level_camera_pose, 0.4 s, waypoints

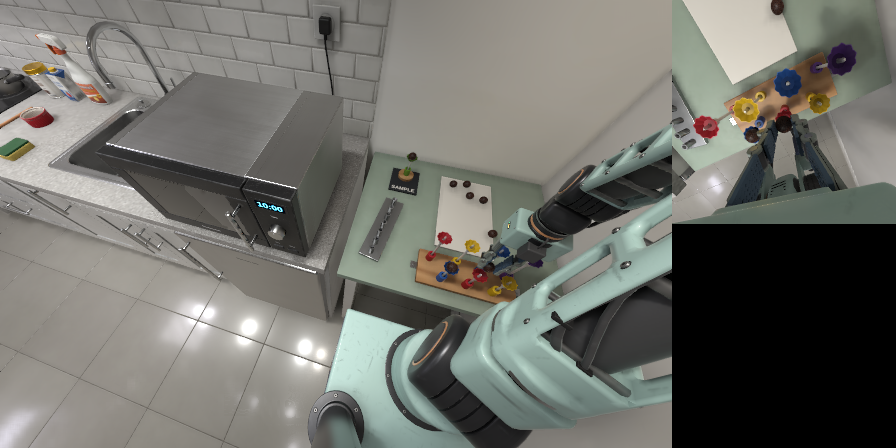R 394 561 232, 0 100 0, 88 0 -47, 26. Camera 723, 0 85 53, 100 0 0
R598640308500600500588500453026

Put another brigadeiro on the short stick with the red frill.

R598643306500600500588500453024
